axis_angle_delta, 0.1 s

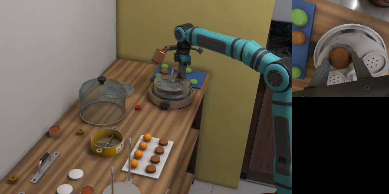R 538 -526 129, -1 0 -100, -26 97 0, 45. Camera 659 1252 1019, 3 -86 -50, -100 -5 3

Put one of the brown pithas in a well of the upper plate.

position: 0.3 0.4 -1.3; rotation: 0.63 -0.77 0.02 0.2; gripper: 4.3
